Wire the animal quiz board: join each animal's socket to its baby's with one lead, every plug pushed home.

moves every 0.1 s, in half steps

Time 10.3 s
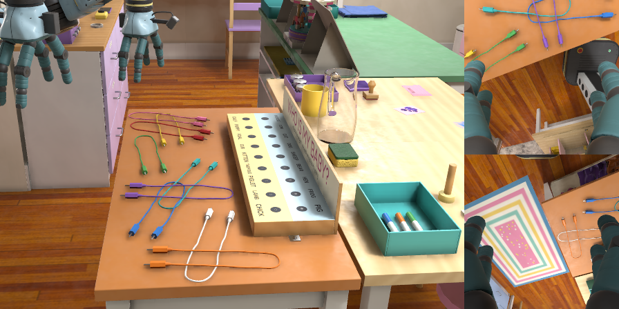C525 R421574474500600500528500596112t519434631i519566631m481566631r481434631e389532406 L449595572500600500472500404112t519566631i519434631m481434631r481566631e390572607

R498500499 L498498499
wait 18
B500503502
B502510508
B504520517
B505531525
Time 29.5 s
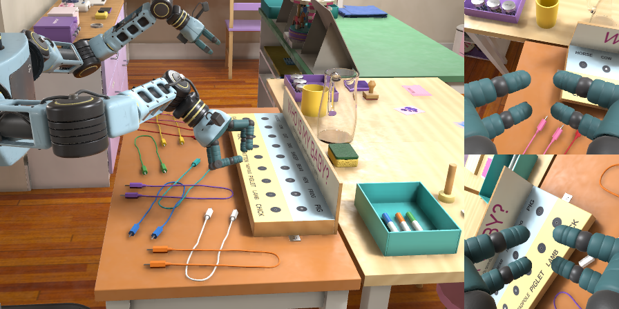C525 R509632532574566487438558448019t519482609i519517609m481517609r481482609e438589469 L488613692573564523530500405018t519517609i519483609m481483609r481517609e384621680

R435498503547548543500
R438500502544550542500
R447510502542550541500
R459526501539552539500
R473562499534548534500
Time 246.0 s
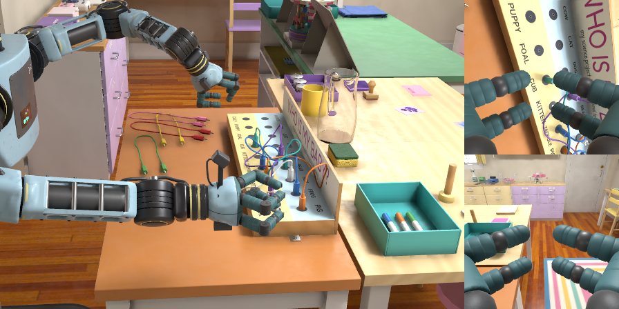C525 R526617460599500510510500401019t519482609i519518609m481518609r481482609e399599434 L496632626551580532586450489019t519518609i519483609m481482609r481518609e415586663

L433498574468438519500e467498532
L434498571468438519500
L437498568469438516500
L439498566469436516500
L444498562469436515500
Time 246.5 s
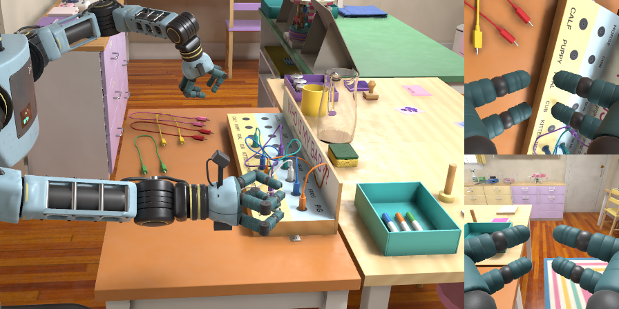C525 R526617460599500510510500401019t519482609i519518609m481518609r481482609e399599434 L483632640526592529586464537019t519518609i519483609m481482609r481518609e407587670

L449500557469436515500
L458504551469438515500
L464512543468438513500
L471520532468438513500
L478532525468438511500e488510509
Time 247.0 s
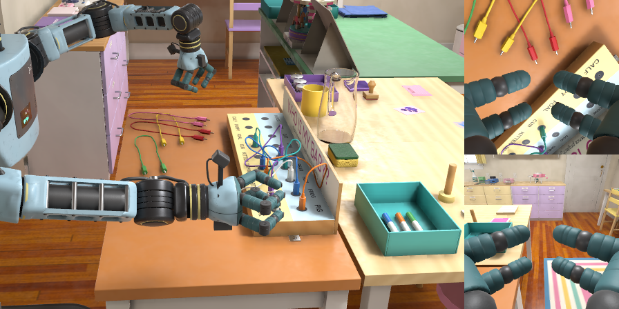C525 R526617460599500510510500401019t519482609i519518609m481518609r481482609e399599434 L474634649507599514563484576019t519518609i519483609m481482609r481518609e402590675

L486558516472444510500e490518509
L492578510477454508500
L495566505485472504500
L497540505492486502500
hold
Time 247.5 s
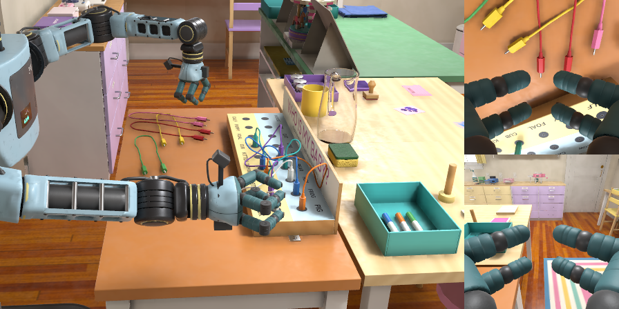C525 R526617460599500510510500401019t519482609i519518609m481518609r481482609e399599434 L472646651500600500538500592019t519518609i519483609m481482609r481518609e400593676

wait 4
L498498499
hold
hold
hold
L490530503502500506500
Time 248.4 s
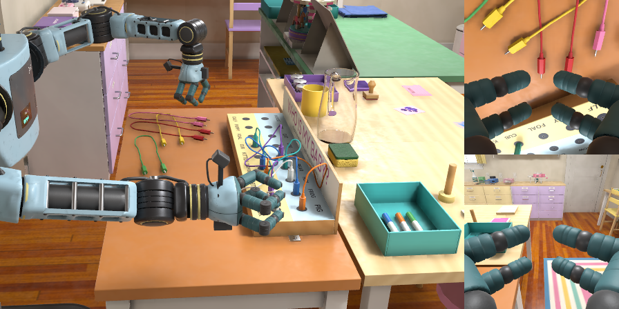C525 R526617460599500510510500401019t519482609i519518609m481518609r481482609e399599434 L472646651500600500538500593019t519518609i519483609m481482609r481518609e400594676

L481562505506498513500
L475588509507498519500
L475596509510498520500
L477596508508498523500
L483594505508498521500
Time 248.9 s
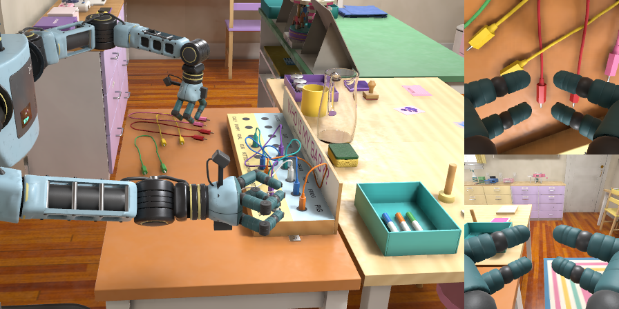C525 R526617460599500510510500401019t519482609i519518609m481518609r481482609e399599434 L468662653488599505537500593019t519518609i519483609m481482609r481518609e403598675

L488578503506498515500e528518482
L494560502e517512487
L496538501e512508491
L498524501
L498514501
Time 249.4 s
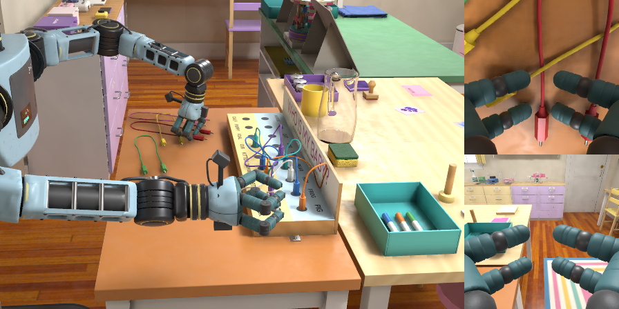C525 R526616460599500510510500401019t519482609i519518609m481518609r481482609e399599434 L467673653481598507536500593019t519518609i519483609m481483608r481517608e406601672

Lr500500501
Lt500495500i500505500m500504502r500496502
Lm500503502r500497502
Lt500495500i500505500m500503502r500497502
Lt500495500i500505500m500503502r500497502
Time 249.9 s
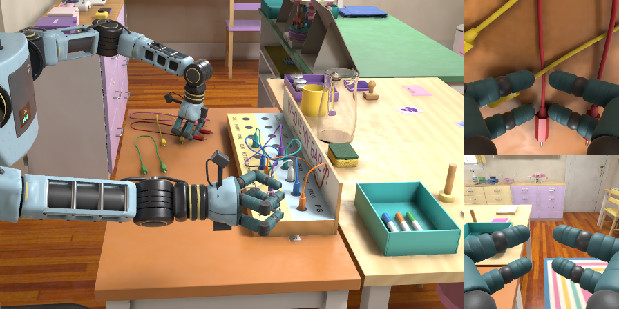C525 R526617460599500510510500401019t519482609i519518609m481518609r481482609e399599435 L467674653482598507536500593010t519513609i519487609m481486607r481514607e406602673

Lt500495500i500505500m500503502r500497502
Lt500495500i500505500m500503502r500497502
Lt500495500i500505500m500501502r500502502
Lt500495500i500505500m500497502
Lt500495500i500505500m500497502
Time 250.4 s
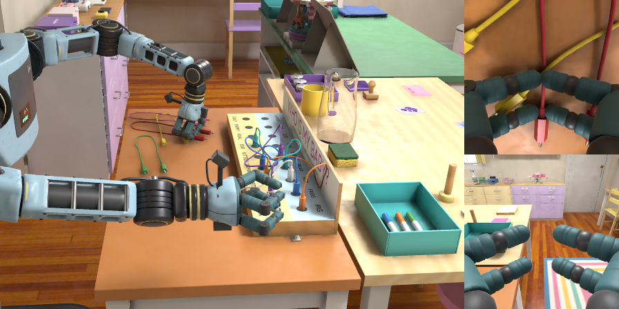C525 R526617460599500510510500401019t519482609i519518609m481518609r481482609e399599435 L467674653482598507536500593000t519506610i519492610m481490607r481511607e406602673

Lt500495499i500506499
Lt500499499i500506499
Li500507498
Lt500496497i500505495m500501500r500499500
Lt500491493i500512489m500508495r500491495
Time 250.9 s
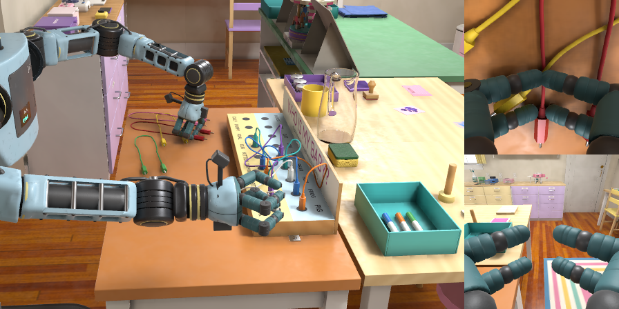C525 R526617460599500510510500401019t519482609i519518609m481518609r481482609e399599435 L467674653482598507536500593000t519506610i519494611m481489607r481512607e407602672

Lt500487489i500517483m500514490r500485490
Lt500487488i500518481m500514489r500485489
Li500518482m500513490r500488490
L498502501t500489491i500516485m500511493r500490493
L498500501t500490493i500514488m500508495r500493495
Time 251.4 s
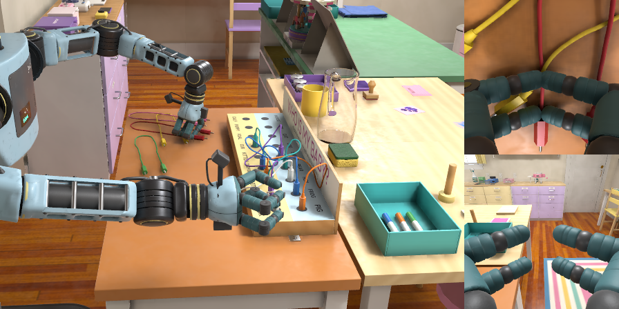C525 R526617460599500510510500401019t519482609i519518609m481518609r481482609e399599435 L467674653482598507536500593000t519505609i519495609m481493605r481507605e406602672

L498498501t500492494i500511490m500505497r500495497
L500496500t500494496i500509493m500503499r500498499
L510494497t500496498i500506496m500500501r500500501
L521494494500498500500i500505497m500499501r500501501
L531496492
